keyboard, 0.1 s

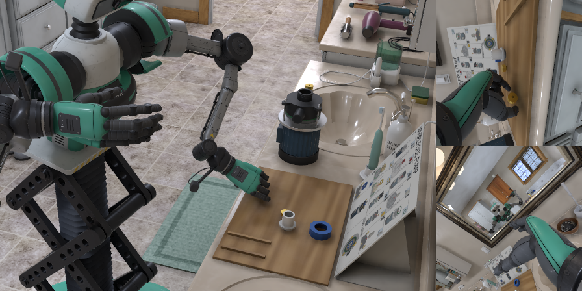R -127 492 963, 74 4 67, 67 -6 -74, 96, tips 15 -12 123, 21 106 124, 4 106 125, -13 107 122, -28 104 102. L 161 1050 1491, 54 70 46, -66 1 75, 25, tips 15 -19 124, 15 -74 125, 7 -44 74, -10 -40 66, -22 -39 60. Base. Camera 1077, 2 51 86, 100 -4 0

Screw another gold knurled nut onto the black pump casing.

L> i2 l3 x1
